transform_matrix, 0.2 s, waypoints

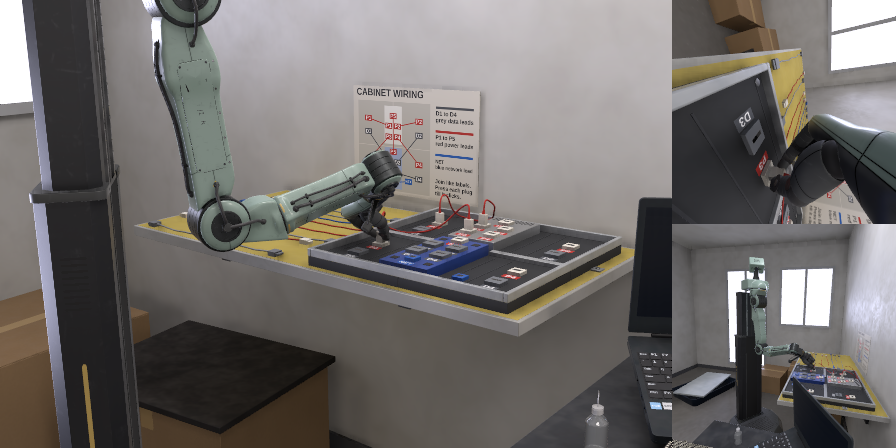R 480 293 54, 54 45 -71, -63 77 2, 4, tips 21 39 149, 21 70 150, 8 54 76, -14 51 67. Base. Camera 111 -1481 531, 15 96 -24, 99 -16 -2
matrix: -0.558 -0.632 0.537 0.480 -0.442 0.774 0.453 0.293 -0.702 0.016 -0.712 0.054; gripper: 0.004; thumb: 0.021 0.039 0.149; index: 0.021 0.070 0.150; middle: 0.008 0.054 0.076; ring: -0.014 0.051 0.067
base: 0.000 0.000 0.000

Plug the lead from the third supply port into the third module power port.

matrix: -0.559 -0.634 0.535 0.480 -0.443 0.774 0.453 0.293 -0.701 0.016 -0.713 0.053; gripper: 0.000; thumb: 0.023 0.050 0.145; index: 0.023 0.059 0.146; middle: 0.008 0.055 0.076
